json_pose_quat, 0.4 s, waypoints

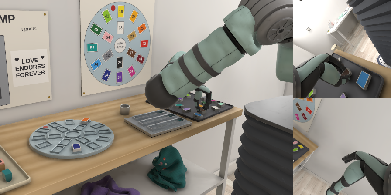R 506 -269 1109, 0 0 -100, 100 0 0, 81, tips 13 -10 103, 18 89 104, 3 90 105. L 407 44 823, 0 -5 -100, 13 99 -4, 14, tips 13 -26 104, 18 -52 105, 4 -53 105. Base. Camera -345 805 1199, 79 -53 -31, -55 -84 5
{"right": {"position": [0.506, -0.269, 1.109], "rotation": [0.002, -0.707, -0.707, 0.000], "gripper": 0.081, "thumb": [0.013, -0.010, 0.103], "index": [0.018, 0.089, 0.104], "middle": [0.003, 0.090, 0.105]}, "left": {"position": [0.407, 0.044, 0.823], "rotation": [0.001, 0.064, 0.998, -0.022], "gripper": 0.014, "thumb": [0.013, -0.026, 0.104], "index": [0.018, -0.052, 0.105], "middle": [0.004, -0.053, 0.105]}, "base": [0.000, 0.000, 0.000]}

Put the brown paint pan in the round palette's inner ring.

{"left": {"position": [0.407, 0.057, 0.855], "rotation": [0.001, 0.041, 0.999, -0.024], "gripper": 0.000, "thumb": [0.015, -0.042, 0.098], "index": [0.017, -0.042, 0.101], "middle": [0.004, -0.048, 0.103]}}
